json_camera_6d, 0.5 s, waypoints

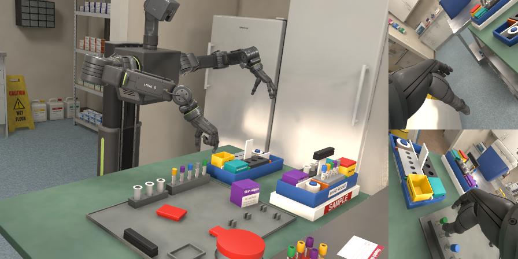R 41 66 1373, -8 96 27, 98 13 -16, 26, tips 13 13 105, 13 65 105, 6 36 62, -8 34 55, -18 33 50. L 322 -164 1917, -9 96 26, -82 -22 53, 81, tips 13 10 103, 18 -89 104, 3 -90 105, -11 -90 102, -24 -88 86. Base. Camera 552, 9 -96 -27
{"right": {"position": [0.041, 0.066, 1.373], "rotation": [0.185, -0.247, 0.951, 0.979, 0.129, -0.156], "gripper": 0.026, "thumb": [0.013, 0.013, 0.105], "index": [0.013, 0.065, 0.105], "middle": [0.006, 0.036, 0.062], "ring": [-0.008, 0.034, 0.055], "little": [-0.018, 0.033, 0.050]}, "left": {"position": [0.322, -0.164, 1.917], "rotation": [-0.565, 0.169, -0.807, -0.820, -0.222, 0.527], "gripper": 0.081, "thumb": [0.013, 0.010, 0.103], "index": [0.018, -0.089, 0.104], "middle": [0.003, -0.090, 0.105], "ring": [-0.011, -0.090, 0.102], "little": [-0.024, -0.088, 0.086]}, "base": [0.000, 0.000, 0.000]}

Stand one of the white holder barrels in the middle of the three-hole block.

{"right": {"position": [-0.102, 0.124, 1.230], "rotation": [0.400, -0.209, 0.892, 0.913, 0.181, -0.367], "gripper": 0.025, "thumb": [0.013, 0.013, 0.105], "index": [0.013, 0.065, 0.105], "middle": [0.006, 0.037, 0.062], "ring": [-0.008, 0.033, 0.055], "little": [-0.017, 0.033, 0.050]}, "left": {"position": [0.322, -0.165, 1.917], "rotation": [-0.565, 0.170, -0.808, -0.820, -0.222, 0.527], "gripper": 0.081, "thumb": [0.013, 0.010, 0.103], "index": [0.018, -0.089, 0.104], "middle": [0.003, -0.090, 0.105], "ring": [-0.011, -0.090, 0.102], "little": [-0.024, -0.088, 0.086]}, "base": [0.000, 0.000, 0.000]}
